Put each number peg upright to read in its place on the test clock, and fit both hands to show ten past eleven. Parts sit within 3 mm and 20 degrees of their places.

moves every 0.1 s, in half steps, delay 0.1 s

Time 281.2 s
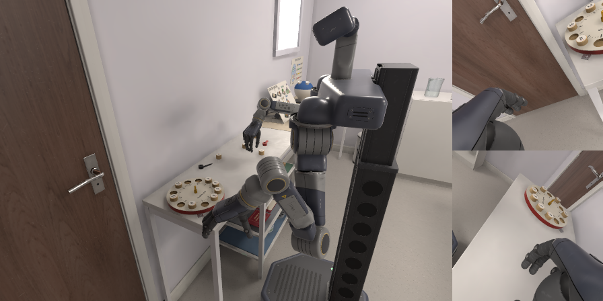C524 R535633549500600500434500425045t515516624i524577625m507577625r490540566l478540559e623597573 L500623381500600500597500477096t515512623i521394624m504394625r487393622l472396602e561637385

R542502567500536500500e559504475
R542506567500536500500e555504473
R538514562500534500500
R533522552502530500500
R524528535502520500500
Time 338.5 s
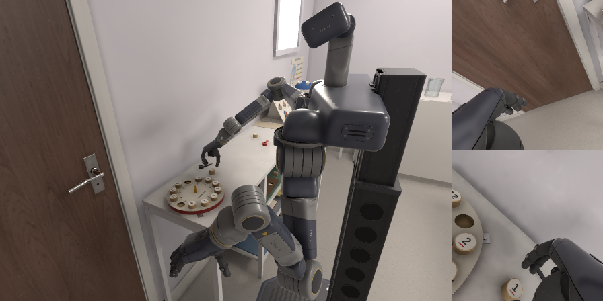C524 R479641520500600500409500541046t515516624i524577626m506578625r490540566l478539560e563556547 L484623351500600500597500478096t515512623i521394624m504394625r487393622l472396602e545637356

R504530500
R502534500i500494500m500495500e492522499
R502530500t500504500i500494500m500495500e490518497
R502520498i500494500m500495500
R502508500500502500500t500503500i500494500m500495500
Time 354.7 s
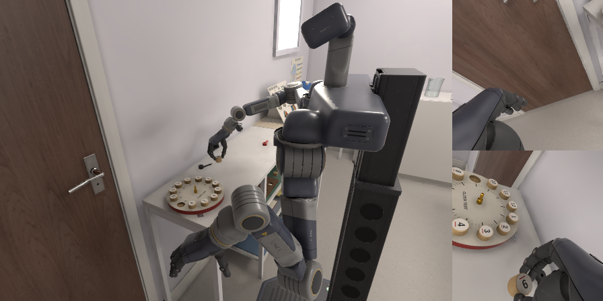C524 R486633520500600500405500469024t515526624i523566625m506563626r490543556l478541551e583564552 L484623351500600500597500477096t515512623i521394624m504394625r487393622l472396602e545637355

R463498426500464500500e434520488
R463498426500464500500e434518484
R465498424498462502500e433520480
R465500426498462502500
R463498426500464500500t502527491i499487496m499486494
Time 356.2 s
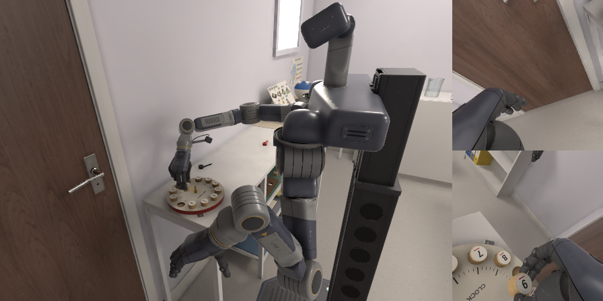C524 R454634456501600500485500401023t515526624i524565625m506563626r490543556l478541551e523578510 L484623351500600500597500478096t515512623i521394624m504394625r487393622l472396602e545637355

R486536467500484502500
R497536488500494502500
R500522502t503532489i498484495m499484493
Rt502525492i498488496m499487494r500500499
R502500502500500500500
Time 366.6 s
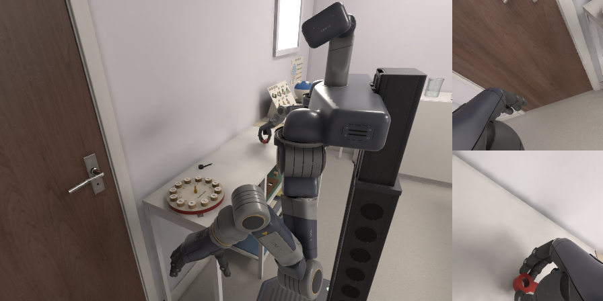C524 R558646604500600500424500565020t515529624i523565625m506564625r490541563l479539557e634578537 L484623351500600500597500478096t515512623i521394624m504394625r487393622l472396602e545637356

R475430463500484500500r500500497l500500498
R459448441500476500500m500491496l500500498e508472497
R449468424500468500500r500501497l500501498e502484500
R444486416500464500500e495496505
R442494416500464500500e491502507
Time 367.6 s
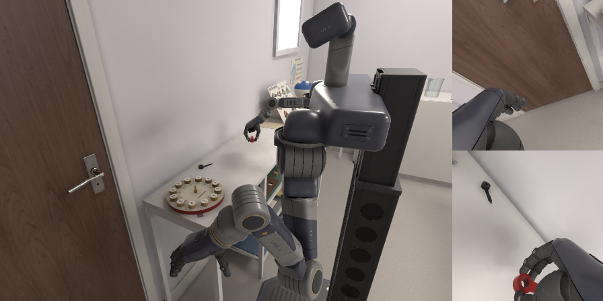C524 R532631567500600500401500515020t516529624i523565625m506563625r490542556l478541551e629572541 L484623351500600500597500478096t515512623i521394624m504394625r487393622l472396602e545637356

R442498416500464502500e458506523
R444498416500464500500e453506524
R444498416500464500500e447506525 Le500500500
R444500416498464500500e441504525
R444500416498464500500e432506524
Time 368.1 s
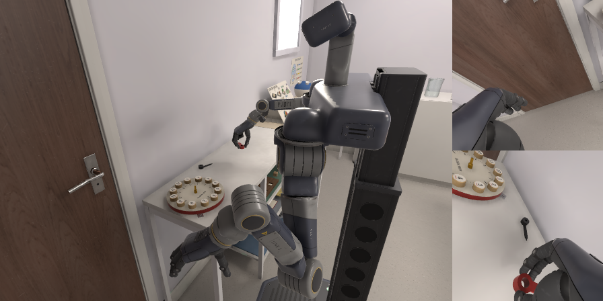C524 R515631545500600500402500481020t516529624i523565625m506563625r490543556l478542550e615573547 L484623351500600500597500478096t515512623i521394624m504394625r487393622l472396602e545637356

R442496416500464500500e426510521
R442498416500464500500t500516495e420512518
R442500416500464502500e417506514
R444500416500464502500e412508509
R444498416500464500500e408510503
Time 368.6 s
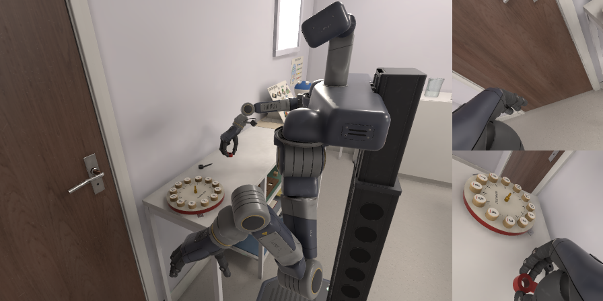C524 R499631522500600500414500448020t515529624i523565625m506563625r490543556l478542550e593575552 L484623351500600500597500478096t515512623i521394624m504394625r487393622l472396602e545637356

R444498416498464500500e407508497
R444498416498466502500e404508489
R442498416500466502500e401508482
R442498416500464500500e400508474
R444498418500464500500e397506464
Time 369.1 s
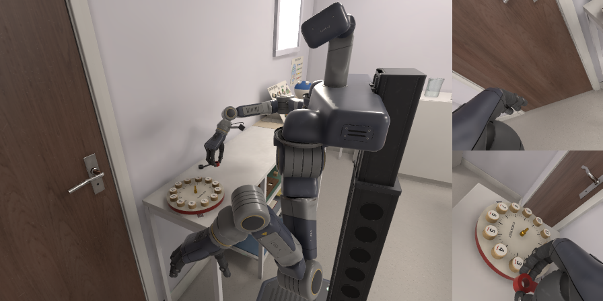C524 R484631501500600500434500425020t515529624i523565625m506563625r490543556l478542550e572577550 L484623351500600500597500478096t515512623i521394624m504394625r487393622l472396602e545637355

R444500418500464502500e400508456
R444502418500464502500e403508447
R449506424500468500500e412508442
R456512433500472500500e424512441
R468520451500480502500e446512452
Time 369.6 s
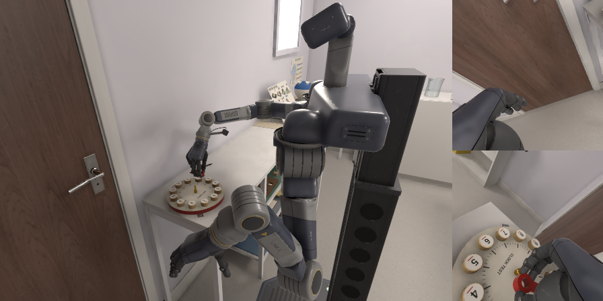C524 R469632479501600500463500407020t515529624i523565625m506563625r490543556l478542550e545579537 L484623351500600500597500478096t515512623i521394624m504394625r487393622l472396602e545637355

R480524470500488502500
R492516487500494502500
hold
hold
hold
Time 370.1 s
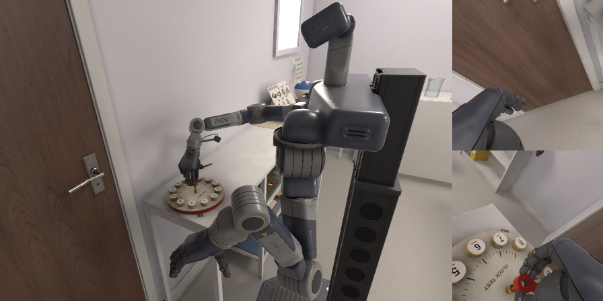C524 R463636471500600500473500404020t515529624i523565625m506563625r490543556l478542550e537581529 L484623351500600500597500478096t515512623i521394624m504394625r487393622l472396602e545637356

R502504502
R502508504498500500500
R502510504
R502508502
R502510500
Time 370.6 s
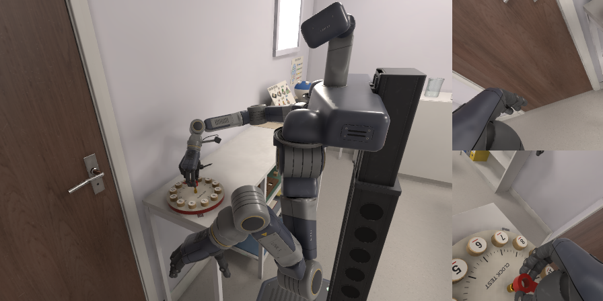C524 R463638472500600500473499404020t515529624i523565625m506563625r490543556l478542550e537582529 L484623351500600500597500478096t515512623i521394624m504394625r487393622l472396602e545637356

R502510500
R504510500
R504510500
R502510502
R502510502
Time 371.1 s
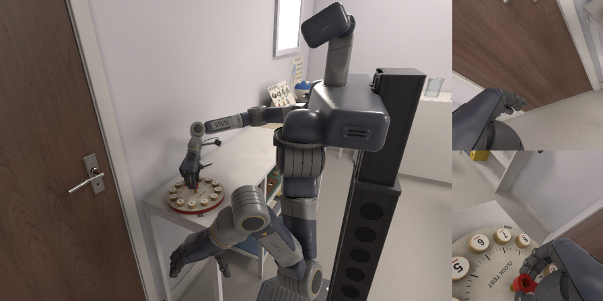C524 R463641471500600500473500404020t515529624i523565625m506563625r490543556l478542550e537584529 L484623351500600500597500478096t515512623i521394624m504394625r487393622l472396602e545637356

R502510500
R502510500
R502510500
R502510500
R502512502
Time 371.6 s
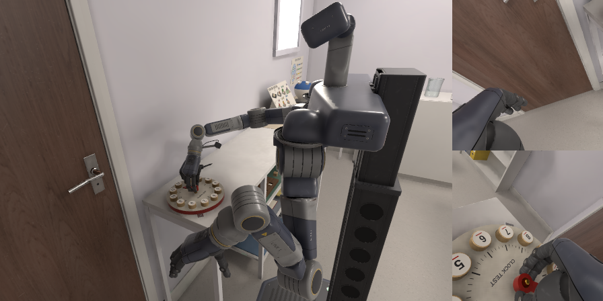C524 R463644471500600500473499404020t515529624i523565625m506563625r490543556l478542550e537586528 L484623351500600500597500478096t515512623i521394624m504394625r487393622l472396602e545637356

R502510502
R502508502e498498498
R502506502
hold
R502502502
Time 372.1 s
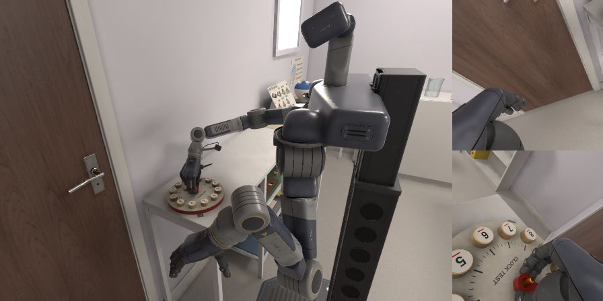C524 R463647472500600499473499404020t515529624i523565625m506563625r490543556l478542550e537587527 L484623351500600500597500478096t515512623i521394624m504394625r487393622l472396602e545637356

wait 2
R502498502t500512497i499493498m500493497
Rt500505499i500497499m500497499
Rt500499500i500501500m500501500
Rt500498500i500502500m500502500
Rt500497500i500503500m500503500
R502498500
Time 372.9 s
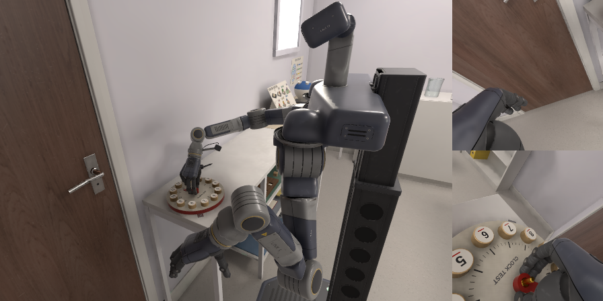C524 R463647472500600500473499404023t515528624i524567625m506565626r490543556l478542550e537587527 L484623351500600500597500478096t515512623i521394624m504394625r487393622l472396602e545637356

Ri500502500
Rt500499500i500501500m500502500r500500501l500500501
R504498498i500499500r500499504l500498504
Ri500499500r501497505l501497504
Rr500498506l501499503
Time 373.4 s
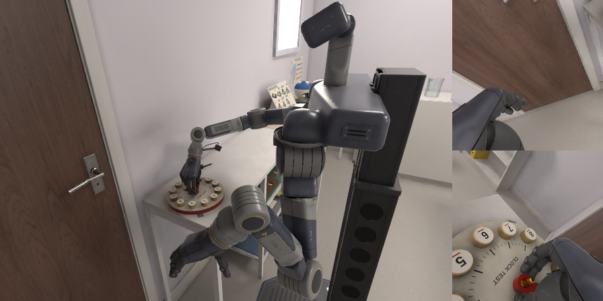C524 R463647471500600500473500404028t515525624i524568625m506569626r490542558l478541553e537587527 L484623351500600500597500478096t515512623i521394624m504394625r487393622l472396602e545637356

Ri500501500l501498503
Rl501498503
Rr500500502l501498503
R502498500t500491500i500508500m500508500r500500502l500500502
Ri500508500r500500502
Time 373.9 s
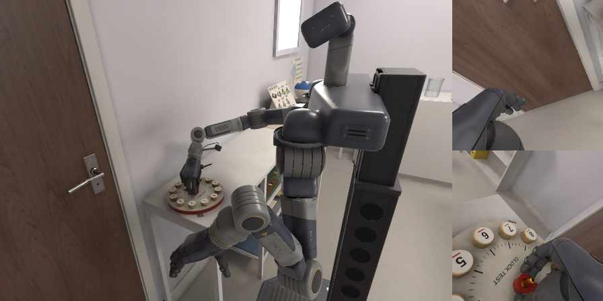C524 R463647471500600500473500404029t515525624i524569625m506569626r490540563l479538557e537587528 L484623351500600500597500478096t515512623i521394624m504394625r487393622l472396602e545637356

R502496500r500500502l500501501
Rl500501501
R502488500
R502472500
R502454502502502500500
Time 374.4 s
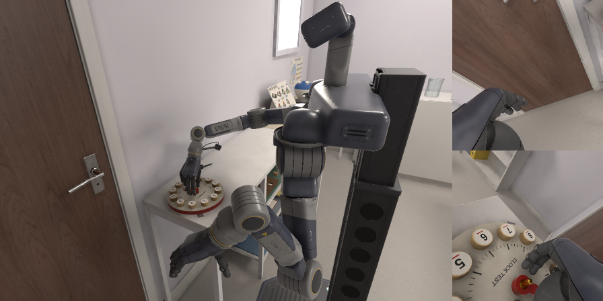C524 R463645471500600500473500404045t515517624i524577625m506577626r490540566l478539559e537586528 L484623351500600500597500478096t515512623i521394624m504394625r487393622l472396602e545637356

R503438506500504500500e499466512
R502438516500514500500
R502456530500528500500
R503474540500536500500
R503488544500538500500
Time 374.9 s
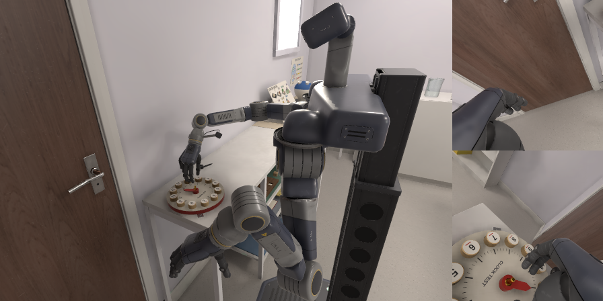C524 R463632476500600500459500409045t515517624i524577625m506577626r490540566l478539559e540579532 L484623351500600500597500477096t515512623i521394624m504394625r487393622l472396602e545637355

R501494542500538500500e531484526
R501498542500538500500e533482526
R501498542500538500500e533484524
R503500542500538500500e529482521
R503498542500538500500
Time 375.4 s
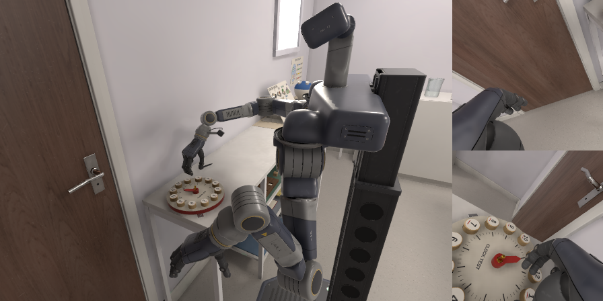C524 R463631488500600500429500429045t515517624i524577625m506577626r490540566l478539559e549575540 L484623351500600500597500478096t515512623i521394624m504394625r487393622l472396602e545637355

R503498540500538500500
R501498540500538500500
R501498542500538502500
R501500542500538500500
R501498542500538500500e513468507
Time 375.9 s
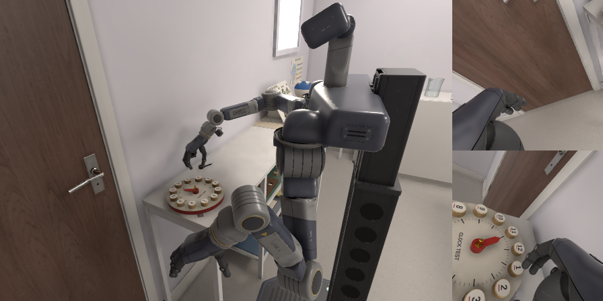C524 R463631499500600500409500459045t515517624i524577625m506577626r490540566l478539559e555569544 L484623351500600500597500478096t515512623i521394624m504394625r487393622l472396602e545637355

R503500542500538500500
R503498540500538500500
R501498540500538500500
R501498542500538500500
R503500542500538500500
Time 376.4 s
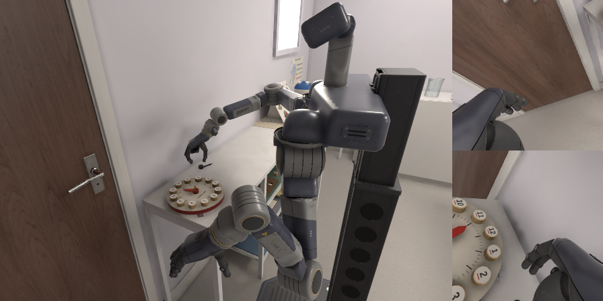C524 R463630512500600500400500498045t515517624i524577625m506577626r490540566l478539559e559562546 L484623351500600500597500478096t515512623i521394624m504394625r487393622l472396602e545637355

R503500540500538500500e496484497
R501498540500538500500
R501498540502538500500
R501498542502538500500
R501500542500538500500
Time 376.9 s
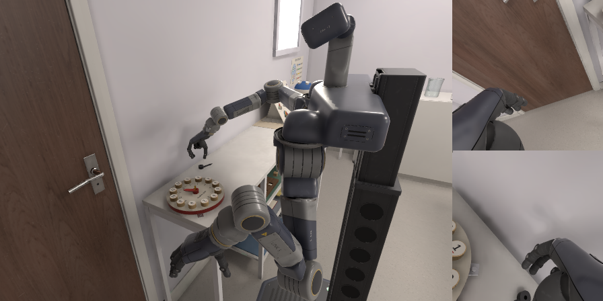C524 R463631523500600500406500533045t515517624i524577625m506577626r490540566l478539559e558559545 L484623351500600500597500478096t515512623i521394624m504394625r487393622l472396602e545637355

R501504542500540500500e487496493
R503510540500538500500e483498492
R502522536500534500500
R502544530500528500500
R502552520500518500500
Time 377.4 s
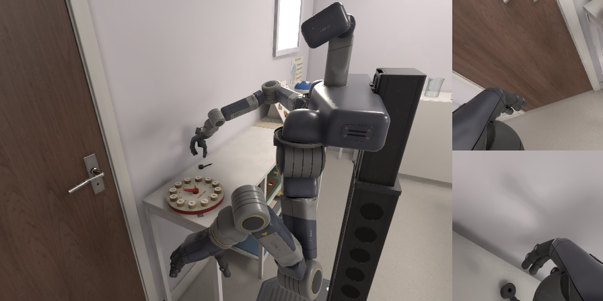C524 R463635533500600500421500561045t515517624i524577625m506577626r490540566l478539559e556559544 L484623351500600500597500478096t515512623i521394624m504394625r487393622l472396602e545637356

R503550508502508500500
R502534500e494516497
R502514498e494506497
Re498500498
hold
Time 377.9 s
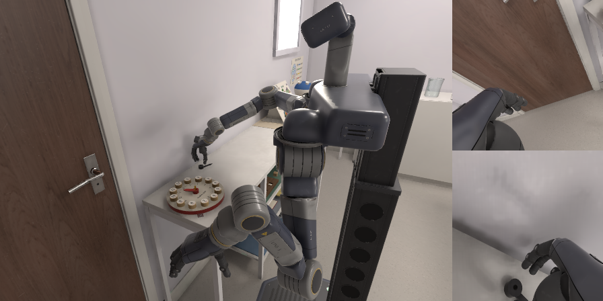C524 R463644535500600500424500565045t515517624i524577625m506577626r490540566l478539559e553566543 L484623351500600500597500478096t515512623i521394624m504394625r487393622l472396602e545637356

hold
R502512500t500506500i500495500m500494500
R502528500
R502532498
R502528498t500505500i500496500m500494500
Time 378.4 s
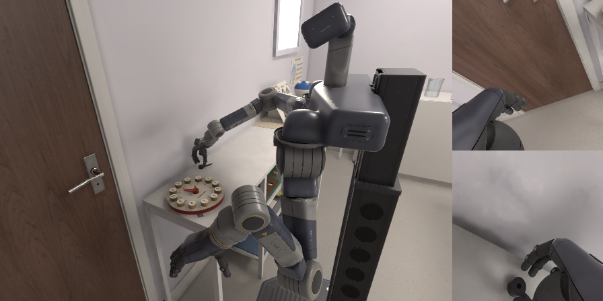C524 R463648535500600500424500565036t515521624i524573625m506572626r490540566l478539559e553568543 L484623351500600500597500478096t515512623i521394624m504394625r487393622l472396602e545637355

R502518500t500504500i500496500m500494500
R502508500t500504500i500496500
Rt500504500i500496500m501494500
Rt500504500i500496500m501494500
Rt500505500i500496500m500494500
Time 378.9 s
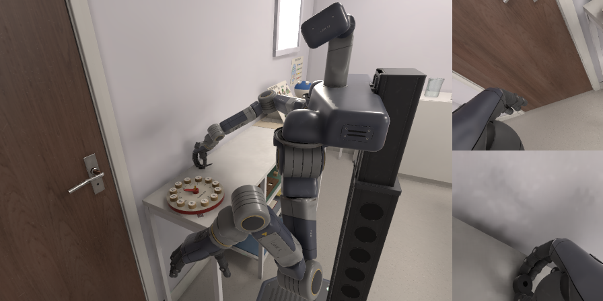C524 R463651535500600500424500565024t515526625i524567625m506564626r490540566l478539559e552571543 L484623351500600500597500478096t515512623i521394624m504394625r487393622l472396602e545637355

Rt500500499i500496500m500500499
Ri500496500
R502498500t500500499i500498500
R502486500t501509498m500494498e500486500
R502472500t501515497i499497499m499491498r500500497l501500497 Le500500502
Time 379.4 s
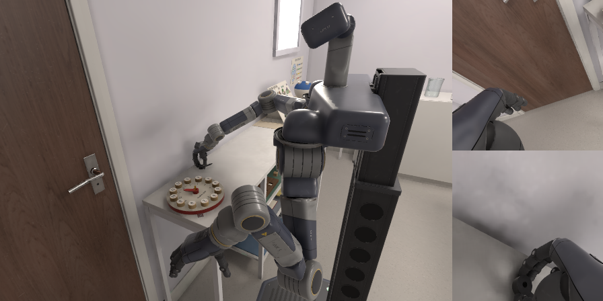C524 R463651535500600500424500565023t515525624i524563626m507564625r490540566l478539559e552570543 L484623351500600500597500478096t515512623i521394624m504394625r487393622l472396602e545637355

R502454500t501511499i499498499m499494499
R503442496t501511498i499496498m499493498r500500497
R502432480498492500500t500512497i499495498m500492497r500500497l501501498e508460503
R501434460498482500500t500513497i499494499l501501498e504458500
R502450435500474500500i500494499r500500497l500501498e498470496
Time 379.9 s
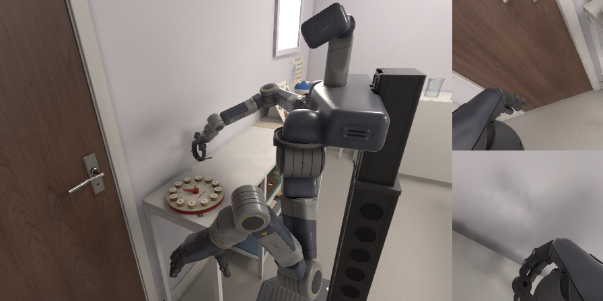C524 R463637532500600500421500562020t516528624i523564625m506562626r490540562l479540556e554563544 L484623351500600500597500478096t515512623i521394624m504394625r487393622l472396602e545637355

R502470419500468500500t500514497r500500497l500500498e493484495
R502486413500464500500t500514496m500492496l500500498e489494493
R502494413500464500500i499494498m500491496r500501497l500501498e483498490
R501498411500464500500t500515496l500501498e483498490
R504498413500466500500e478506488
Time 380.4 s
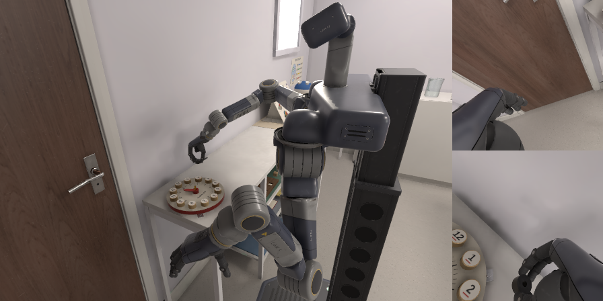C524 R463631507500600500405500531020t515528625i524563625m507562625r490541557l479541552e551557541 L484623351500600500597500478096t515512623i521394624m504394625r487393622l472396602e545637355

R504498413500466500500t500516496r500501499l500501499e478508488
R502500413498464500500e476504485
R502502413498464500500r500501499e474506483
R502502415500466500500t501517495m499490496r499501499e472508481
R502508419500468500500e469508478
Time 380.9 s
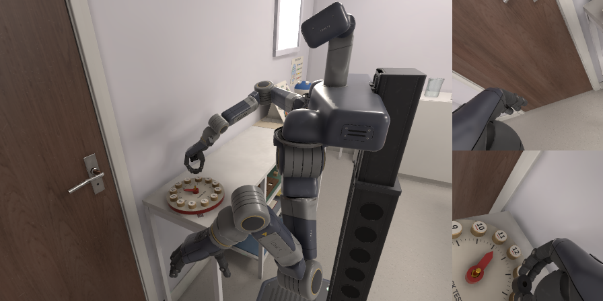C524 R463631486500600500400500502020t515528625i524563625m507562625r490542556l478542551e546559538 L484623351500600500597500478096t515512623i521394624m504394625r487393622l472396602e545637356

R504514429498472500500i499493498r499502499e471512477
R502520449498480502500t501517495
R502522469500488502500t501518495r500501500
R503516488500494500500i498493498
hold
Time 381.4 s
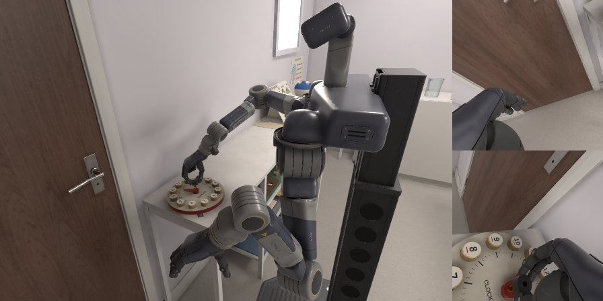C524 R463636471500600500402500482020t515528625i524563625m506562626r490543556l478542551e539562533 L484623351500600500597500478096t515512623i521394624m504394625r487393622l472396602e545637355

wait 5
R502500502
hold
hold
hold
R502500500
R502504500
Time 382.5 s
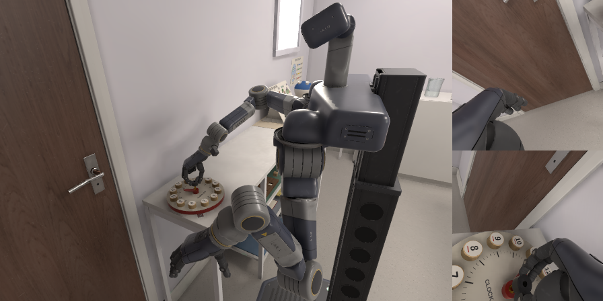C524 R463637471500600500402500482020t515528625i523563625m506562626r490543556l478542551e539563533 L484623351500600500597500478096t515512623i521394624m504394625r487393622l472396602e545637355

R502508500
R502510500t500517495m500489496
R502510502
R502510502
R502510500
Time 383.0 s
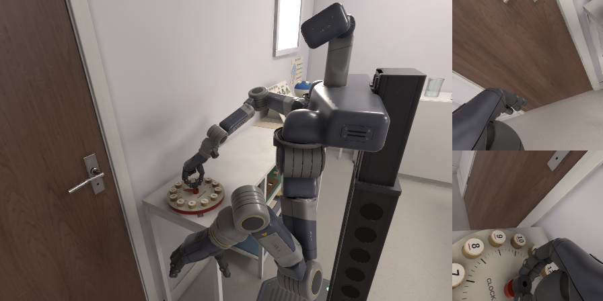C524 R463640472500600500402500482020t515528625i523563625m507562626r490543556l478542551e539565533 L484623351500600500597500478096t515512623i521394624m504394625r487393622l472396602e545637355

R502510500
R502510500
R502510500
R502508500
R502508502
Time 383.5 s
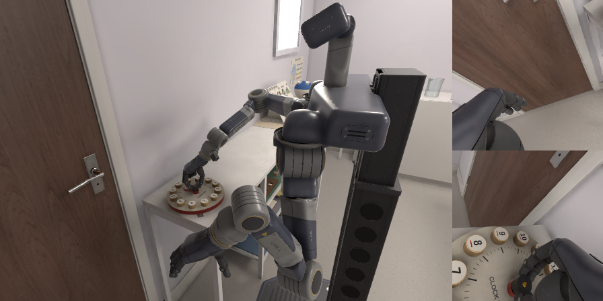C524 R463642471500600500402500482020t515528625i523563625m507562626r490543556l478542551e539567533 L484623351500600500597500478096t515512623i521394624m504394625r487393622l472396602e545637355

Re498498498
hold
hold
Rt500513496i499495498m499492496
R502500502t500505499i500498500m500497499
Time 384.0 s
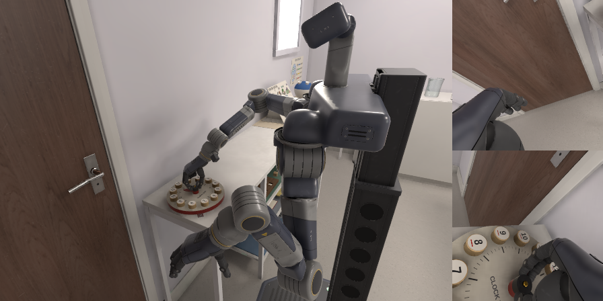C524 R463643471500600500402500482020t515528625i523563625m507562626r490543556l478542551e538567533 L484623351500600500597500478096t515512623i521394624m504394625r487393622l472396602e545637355

Rt500499500i500501500m500501500
Rt500498500i500503500m500503500
Rt500497500i500504500m500504500
Rt500497500i500504500m500504500
Rm500504500
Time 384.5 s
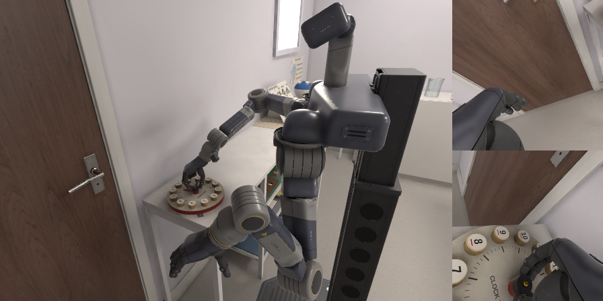C524 R463643471500600500402500482026t515524625i523566625m507565625r490543556l478542551e539567533 L484623351500600500597500478096t515512623i521394624m504394625r487393622l472396602e545637355

Ri500503500m500506500r500500503l500500503
R504496500t500493500i500509500m500511500r500498506l501498505
Rm500509500r500499504l501497505
R502496500r500498506l501498504
R500492500l500500503
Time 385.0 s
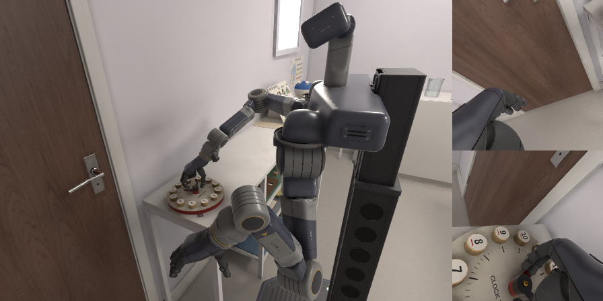C524 R463643471500600500402500482044t515517625i524576625m507577625r490542561l479540556e539566533 L484623351500600500597500478096t515512623i521394624m504394625r487393622l472396602e545637355

R502482500r500498503l500500502
R502468502r500500502l500500502
R504450502
R510436499500502500500e506458501
R530428496500512500500r500500501e513448505
